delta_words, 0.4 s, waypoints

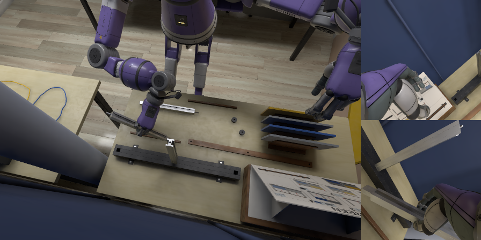R -187 749 314, -55 84 0, -12 -7 -99, 19, tips 15 29 124, 24 63 125, 6 63 125, -10 43 56. L 296 419 235, 0 100 0, 33 0 94, 42, tips 14 -18 124, 24 -75 125, 7 -75 125, -10 -40 66. Base. Camera 1657, -4 91 42, 100 4 0

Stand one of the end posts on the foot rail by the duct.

R left 58 up 35 near 34 tipaway 3 tipleft 17 close 15t501515496i499492498m500493497r500500500 L right 0 open 1t500500500m500500500r500500500 B500500500
